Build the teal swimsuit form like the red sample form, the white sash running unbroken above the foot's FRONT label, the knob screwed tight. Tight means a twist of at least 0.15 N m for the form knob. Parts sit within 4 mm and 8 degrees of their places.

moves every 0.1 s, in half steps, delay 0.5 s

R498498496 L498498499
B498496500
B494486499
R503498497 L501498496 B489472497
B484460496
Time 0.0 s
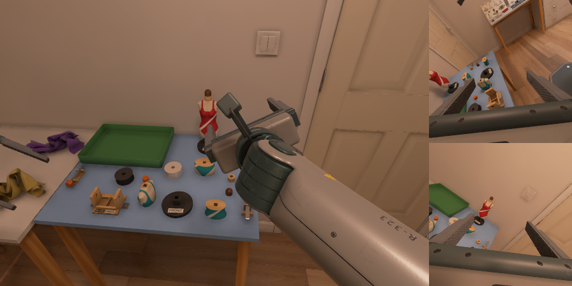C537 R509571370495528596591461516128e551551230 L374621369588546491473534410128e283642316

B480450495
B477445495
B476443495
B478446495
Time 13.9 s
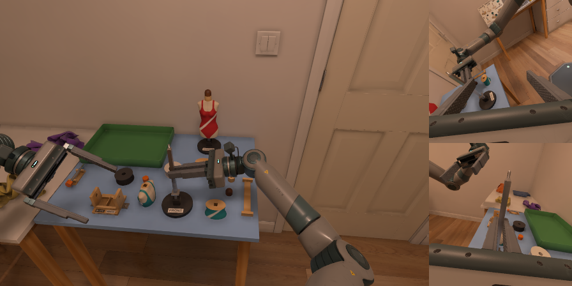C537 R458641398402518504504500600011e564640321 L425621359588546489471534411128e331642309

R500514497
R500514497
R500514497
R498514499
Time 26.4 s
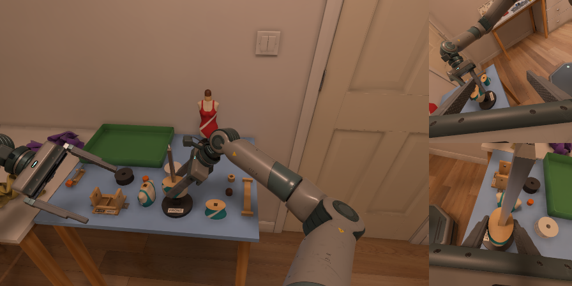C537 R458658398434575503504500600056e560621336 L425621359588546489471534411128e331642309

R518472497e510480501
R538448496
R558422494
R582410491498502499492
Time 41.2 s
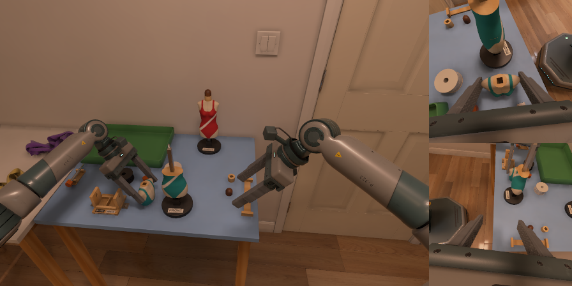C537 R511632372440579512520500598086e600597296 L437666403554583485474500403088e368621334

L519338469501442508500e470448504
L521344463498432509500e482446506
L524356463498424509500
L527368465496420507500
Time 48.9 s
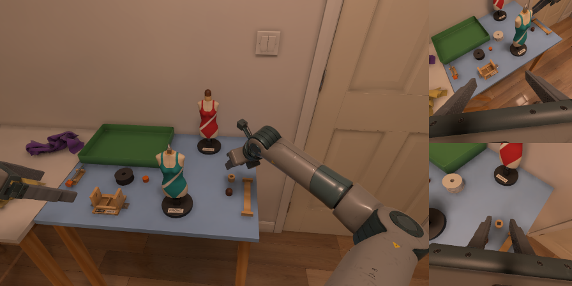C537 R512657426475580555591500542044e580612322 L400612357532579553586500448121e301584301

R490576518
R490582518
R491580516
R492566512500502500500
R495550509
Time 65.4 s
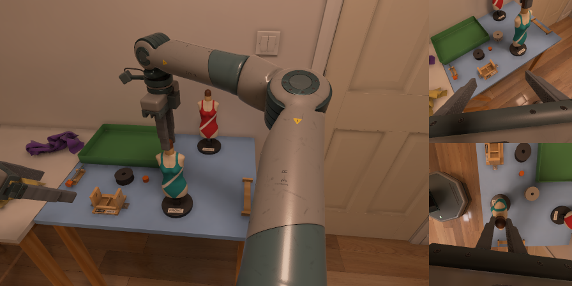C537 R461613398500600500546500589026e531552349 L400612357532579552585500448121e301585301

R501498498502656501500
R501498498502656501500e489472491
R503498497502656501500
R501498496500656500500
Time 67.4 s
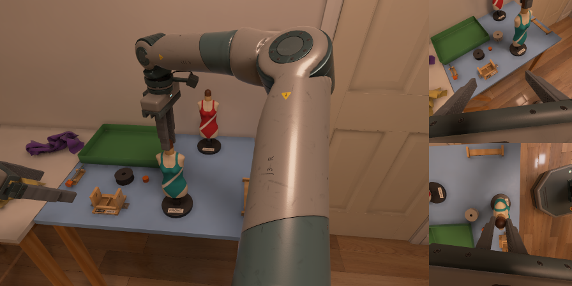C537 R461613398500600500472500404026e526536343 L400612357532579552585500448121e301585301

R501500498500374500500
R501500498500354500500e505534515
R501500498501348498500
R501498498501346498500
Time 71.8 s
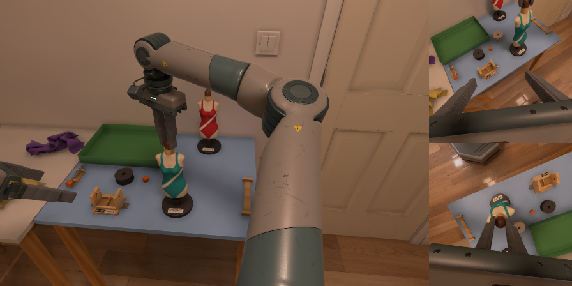C537 R461613398500600500432500573026e531557351 L400612357532579552585500448121e301585301

R501500498500658500500
R501500498500658500500
R501500498500656500500
R501500498502656501500e492476493
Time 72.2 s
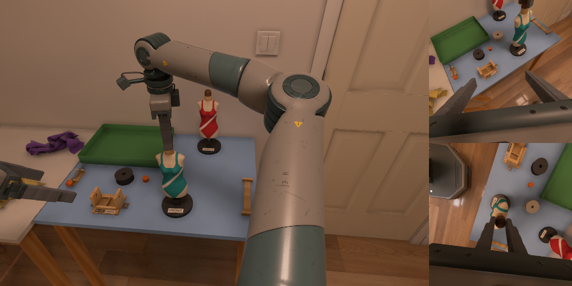C537 R461613398500600500507500600026e531554350 L400612357532579552585500448121e301585301

R501500498502656501500
R500500497502656501500
R501500498500656500500
R501500498500656500500
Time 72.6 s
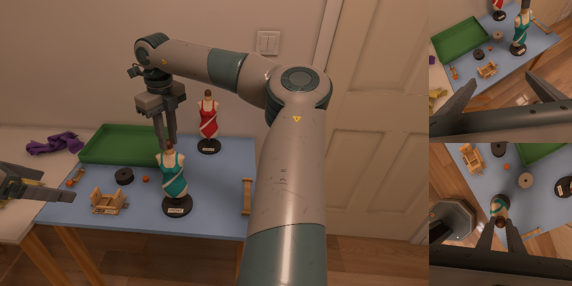C537 R461613398500600500572500569026e530551349 L400612357532579552585500448121e301585301

R501500498500658500500e487472491
R501500498500650500500
R503498497500612500500
hold
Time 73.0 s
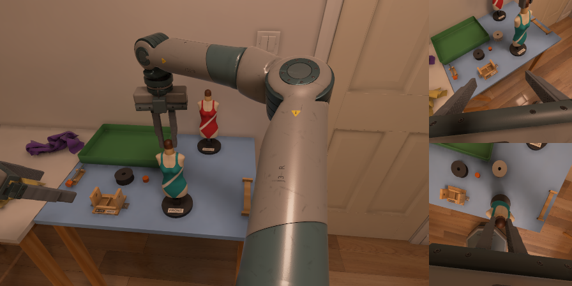C537 R461613398500600500600500494026e530547348 L400612357532579553585500448121e301585301

hold
R501498498500510500500
hold
hold
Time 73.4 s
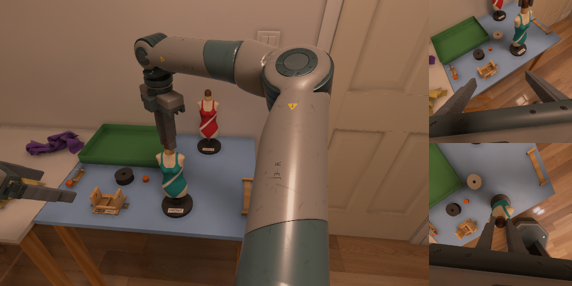C537 R461613398500600500559500419026e528542346 L400612357532579552585500448121e301585301

hold
R500498497500500500511
hold
hold
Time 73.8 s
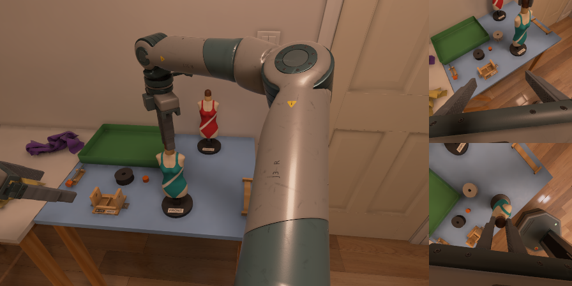C537 R461613398500600500548500413026e528541345 L400612357532579552585500448121e301585301

hold
R501498498500492500500
R501500498500454500500
R501500498500410500500
R503498497500374500500
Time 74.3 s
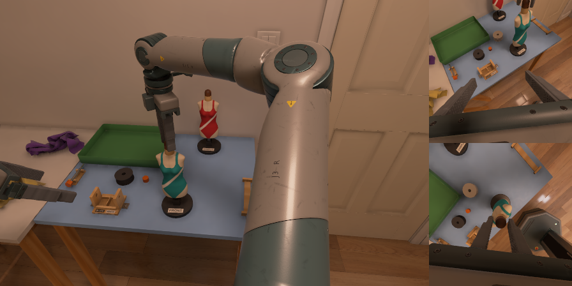C537 R461613398500600500548500412037e528541345 L400612357532579552585500448121e301585301

R503498497500354500500e508530509
R503498497500348500500
R501498498502344501500
R501498498500344500500
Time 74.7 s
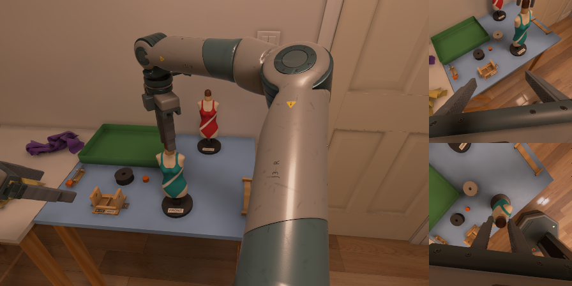C537 R461613398500600500557500418037e528542346 L400612357532579552585500448121e301585301

R501500498500344500500
R501498498500344500500e499526510
R501500498500344500500
R501498498500344500500
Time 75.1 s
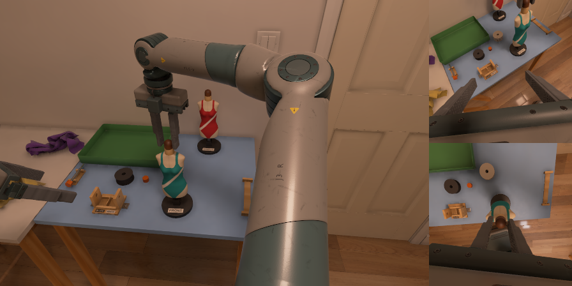C537 R461613398500600500599500489037e530547347 L400612357532579552585500448121e301585301

R500498497500344500500
R500498497500344500500
R503498497500344500500e499522507
R503498497500344500500
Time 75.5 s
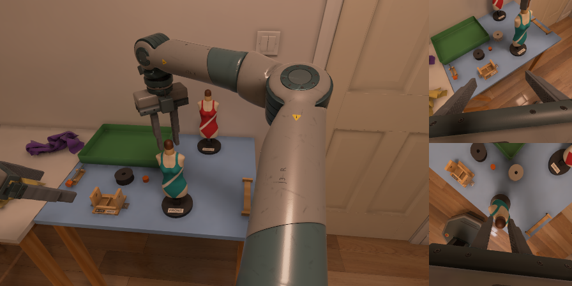C537 R461613398500600500582500558037e530550349 L400612357532579552585500448121e301585301

R503498497500342500500
R501498498500342500500
R501500498500344500500
R501500498500344500500e495518506
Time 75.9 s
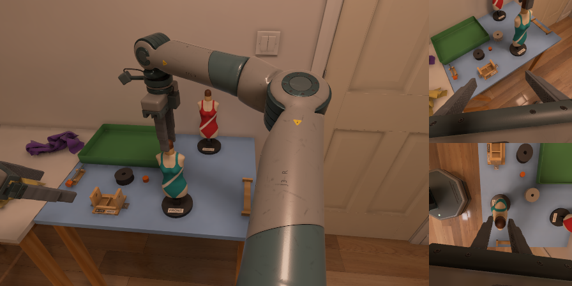C537 R461613398500600500502500600037e531555350 L400612357532579552585500448121e301585301

R501498498500344500500
R501498498501344498500
R500498497501344498500
R500498497501344498500
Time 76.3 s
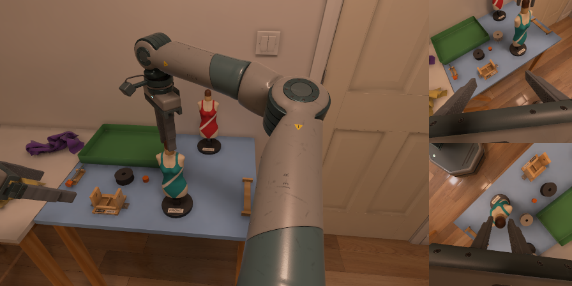C537 R461613398500600500428500569037e531558351 L400612357532579552585500448121e301585301

R500498497500350500463
R501498498500390500500
R503500497500434500500
hold
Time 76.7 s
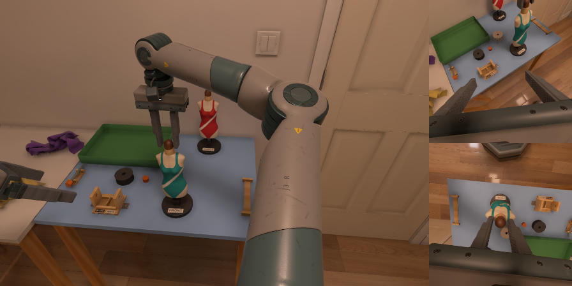C537 R461613398500600500400500494037e531560352 L400612357532579552585500448121e301585301

R503500497500498500500
R501500498500542500500e494492500
R501500498500590500500
R501500498500628500500
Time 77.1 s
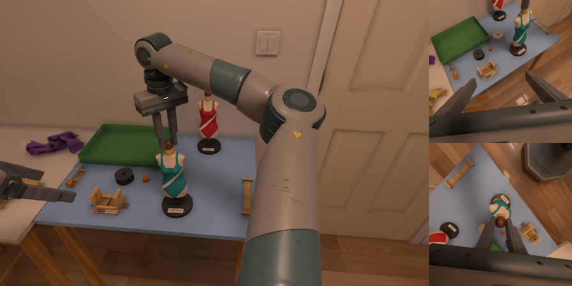C537 R461613398500600500422500437026e531562352 L400612357532579552585500448121e301585301

R500500497500646500500
R501500498500652500500
R501500498500654500500e494484498
R501500498500656500500
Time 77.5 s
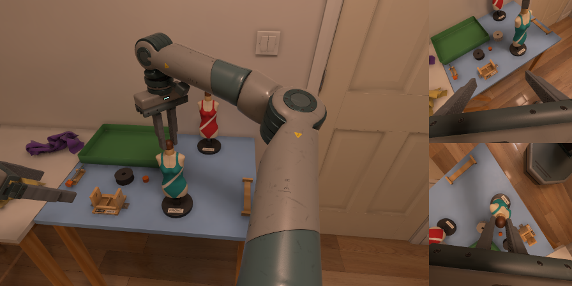C537 R461613398500600500421500439026e531563352 L400612357532579552585500448121e301585301

R503500497499656502500
R501500496499656502500
R503500497499656502500e495482496
R501500498500658500500
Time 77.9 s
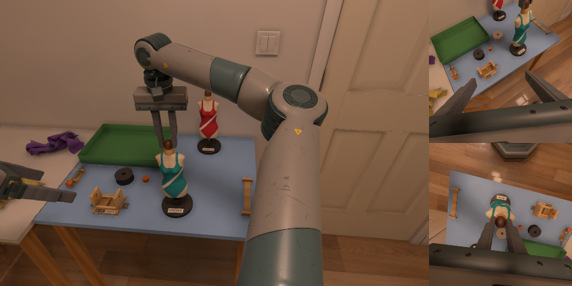C537 R461613398500600501402500520026e531560351 L400612357532579552585500448121e301585301

R501500498500658500500
R500500497500658500500
R501500498500656500500
R501500498500656500500e495480493
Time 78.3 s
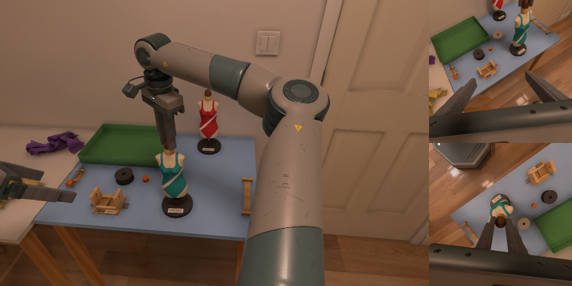C537 R461613398500600500448500585026e531557351 L400612357532579552585500448121e301585301

R501500498500656500500
R500500497500656500500
R500500497500656500500
R500500497500656500500e491474492
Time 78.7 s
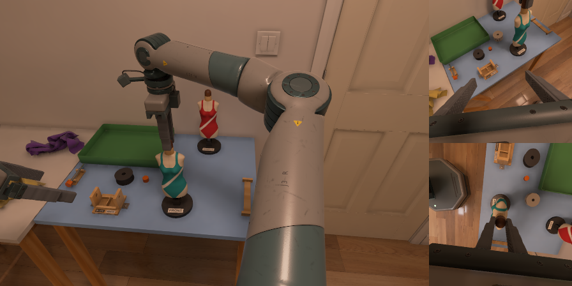C537 R461613398500600500518500598026e531554350 L400612357532579552585500448121e301585301

R501500498502658501500
R501500498502658501500
R501500498500658500500
R501500498500656500500
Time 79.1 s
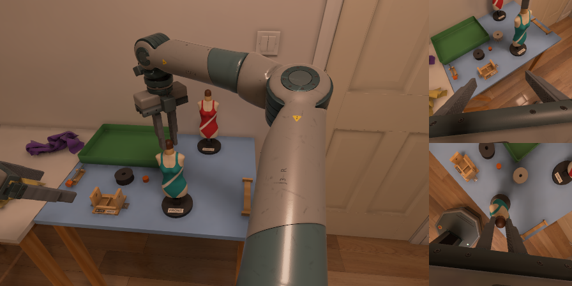C537 R461613398500600500585500553026e530551349 L400612357532579552585500448121e301585301

R501500498500648500500
R503500497500610500500
R503500497500566500500
hold
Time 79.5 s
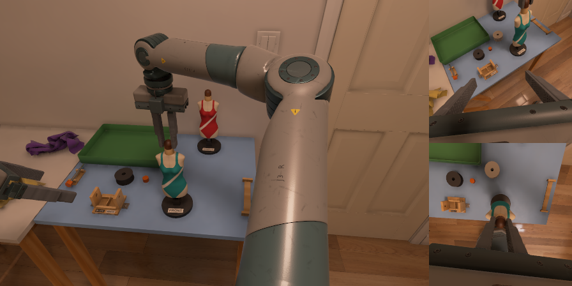C537 R461613398500600500596500473026e530547347 L400612357532579552585500448121e301585301

hold
hold
hold
R501498498500500500511
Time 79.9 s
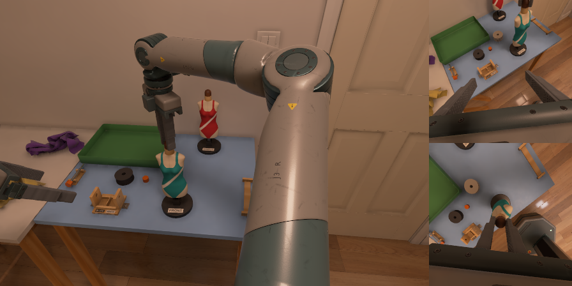C537 R461613398500600500555500416026e529543346 L400612357532579552585500448121e301585301

hold
R501498498
hold
R500498497500492500500
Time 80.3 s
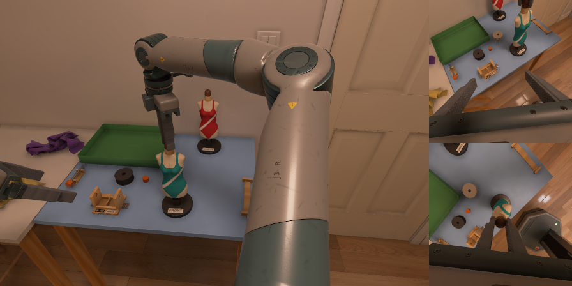C537 R461613398500600500548500412026e529542346 L400612357532579552585500448121e301585301

R501498498500452500500e493506505
R501498498500408500500
R501498498500372500500
R503498497500354500500
R503498497500348500500
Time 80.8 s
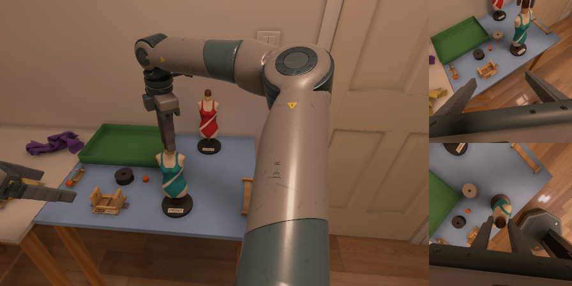C537 R461613398500600500548500412037e529542346 L400612357532579552585500448121e301585301

R501498498500346500500
R500498497500344500500
R500500497500344500500e499526510
R501500498500344500500
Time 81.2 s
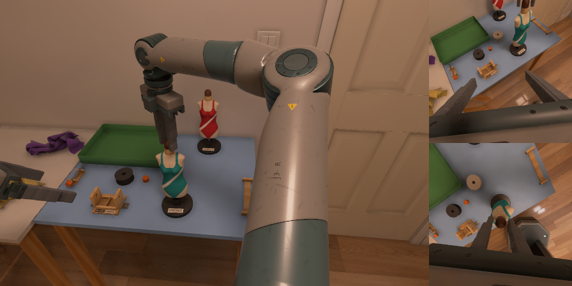C537 R461613398500600500582500442037e529545347 L400612357532579552585500448121e301585301

R501498498500344500500
R501498498500344500500
R501498498500344500500
R503500497500344500500
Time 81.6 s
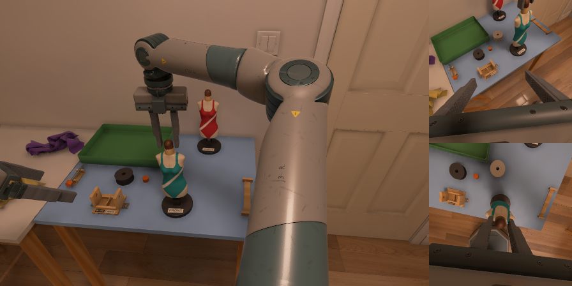C537 R461613398500600500600500510037e530549348 L400612357532579552585500448121e301585301

R503498497500344500500e498522509
R501498496500342500500
R500498497500342500500
R500498497500344500500
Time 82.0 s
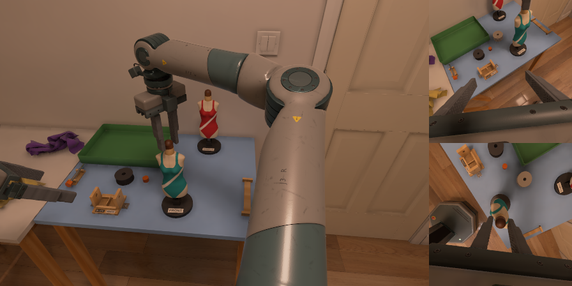C537 R461613398500600500552500586037e531553350 L400612357532579552585500448121e301585301

R501500498500344500500
R501498498500344500500e495518506
R501498498500344500500
R501498498501344498500
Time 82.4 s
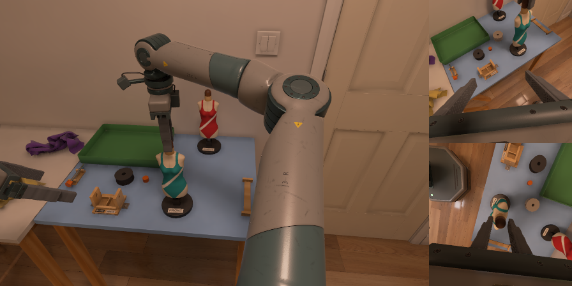C537 R461613398500600500482500598037e531556350 L400612357532579552585500448121e301585301

R500498497501344498500
R503498497501344498500
R501498498500350500463
R501500498500388500500
